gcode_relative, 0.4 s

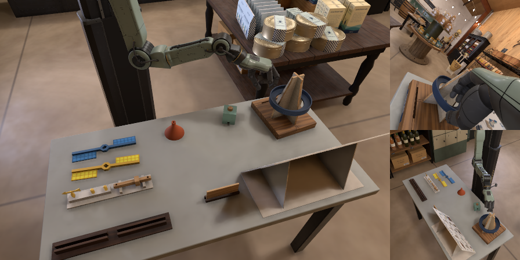R 452 444 173, 30 21 -93, 59 72 35, 31, tips 19 31 149, 30 82 150, 8 81 150, -13 49 79. Camera 1079 -274 876, -58 35 -74, 51 86 0

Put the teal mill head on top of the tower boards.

G91 G1 X-8.8 Y-33.5 Z-1.0 A-4.0 B-2.6 C15.0 S64.5
M100 (thumb) -0.1 -14.0 0.0
M100 (index) 0.0 14.1 0.0
M100 (middle) 0.0 14.1 0.0
